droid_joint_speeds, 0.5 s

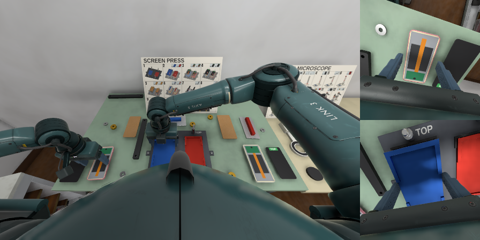R joints 87 2 -107 95 -95 73 94, 363 68 64, 0 1 -100, 0 -100 -1, 92. L joints 95 86 -122 132 -109 70 -127, 286 338 54, 0 0 -100, -6 100 0, 73. Torso joints 386. Base. Head 0 50. Camera 106 0 529, 64 0 -77, 0 -100 0

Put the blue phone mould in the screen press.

[-0.10, 0.01, -0.07, -0.03, -0.13, -0.12, 0.01, 0.20, -0.04, -0.06, -0.02, -0.07, -0.02, -0.07, 0.01, 0.34, 0.000, 0.000, 0.000, 0.000, 0.00, 0.00]
